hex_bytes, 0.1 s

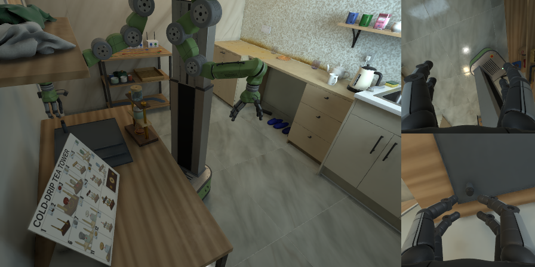R -768 661 1069, -1 100 0, 27 0 -96, 35, tips 19 -26 147, 18 25 147, -18 25 147, -18 -25 147. L 271 554 974, 0 100 0, -99 0 -16, 126, tips 18 74 147, 18 -74 147, -18 -74 147, -18 74 147. Base. Camera 791, 4 57 82, 100 -7 0

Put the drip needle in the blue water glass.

803800808801802827BAC800800800800800800800800800800800800800800800800800800000800800800800800800800800800800800800800800800
